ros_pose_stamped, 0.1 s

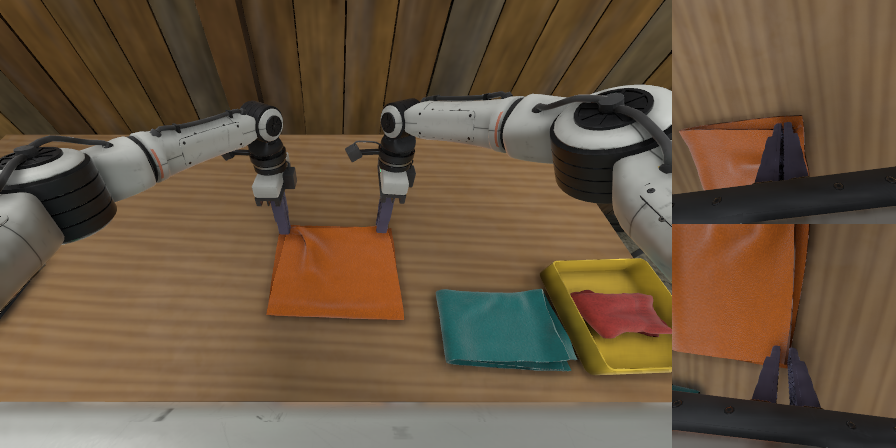R 541 -109 789, -19 3 -98, 98 -5 -19, 13. L 532 122 789, -19 -4 -98, 98 -5 -19, 2. Base. Head 0 55. Camera 142 0 1351, 58 0 -81, 0 -100 0
right_pose: {position: {x: 0.5405, y: -0.1087, z: 0.7894}, orientation: {x: -0.722, y: -0.685, z: 0.058, w: 0.079}}
right_gripper: {position: 0.0126}
left_pose: {position: {x: 0.5321, y: 0.1223, z: 0.7893}, orientation: {x: -0.721, y: -0.686, z: 0.085, w: 0.053}}
left_gripper: {position: 0.0023}
base: {forward: 0.0000, left: 0.0000, turn_left: 0.000}
head: {pan: 0.001, tilt: 0.952}

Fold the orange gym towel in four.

right_pose: {position: {x: 0.5432, y: -0.1098, z: 0.7893}, orientation: {x: -0.720, y: -0.687, z: 0.060, w: 0.077}}
right_gripper: {position: 0.0245}
left_pose: {position: {x: 0.5347, y: 0.1236, z: 0.7898}, orientation: {x: -0.721, y: -0.685, z: 0.084, w: 0.054}}
left_gripper: {position: 0.0214}
base: {forward: -0.0001, left: 0.0000, turn_left: 0.000}
